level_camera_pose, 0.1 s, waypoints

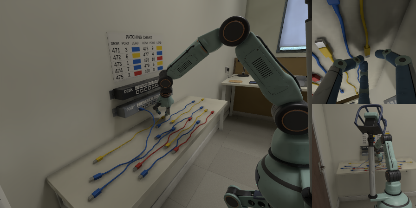R 37 376 894, -1 91 42, -31 -40 86, 19, tips 0 -8 147, 31 18 146, -7 5 147. Base. Camera 413, -2 33 94, 100 6 0
R509594473499591542469460586019t500500500i500500500m500500500 B500500500

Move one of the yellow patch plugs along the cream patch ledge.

R509596474499590544470458586018t500500499m501500500
